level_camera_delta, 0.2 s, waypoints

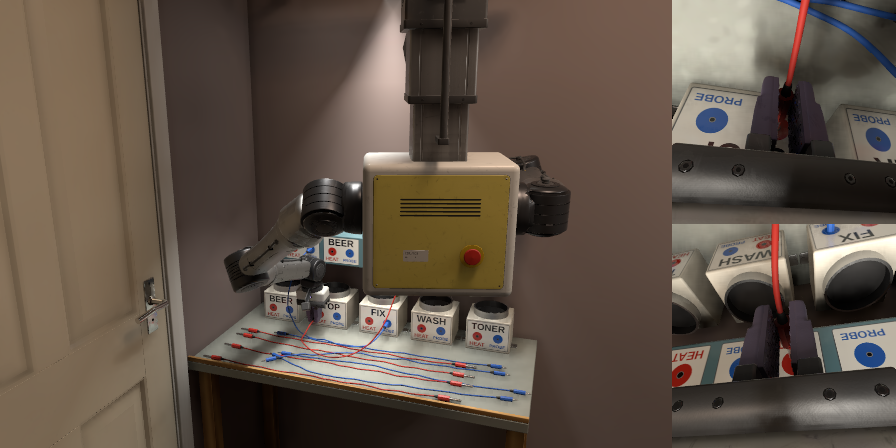R 213 575 1690, 4 99 12, -94 0 35, 13. L -77 783 1786, 5 99 12, -94 0 35, 12. Base. Camera 838, 0 26 97, 100 1 0

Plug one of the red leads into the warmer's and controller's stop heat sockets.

R501499505500500500487 L502500503500500500488 B500500500
